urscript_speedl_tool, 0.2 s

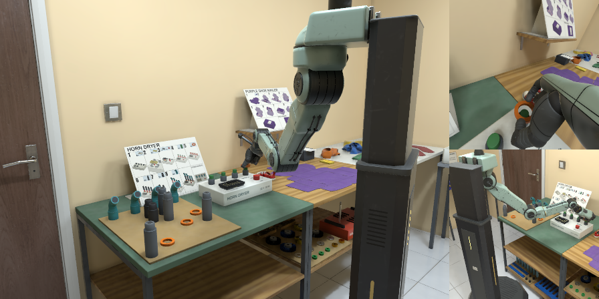R 102 467 1763, -43 89 16, 34 -1 94, 28, tips 23 24 130, 23 88 130, 8 54 76, -13 52 67. Base. Camera 584, 0 21 98, 100 2 0

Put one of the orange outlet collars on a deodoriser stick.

speedl(in_tool([-0.018, -0.002, 0.038, -0.01, 0.04, -0.01]), a=5)
rq_move(226)
set_thumb([0.000, 0.000, 0.000])
set_index([0.000, 0.000, 0.000])
set_middle([0.000, 0.000, 0.000])
set_ring([0.000, 0.000, 0.000])
set_base([0.000, 0.000, 0.00])
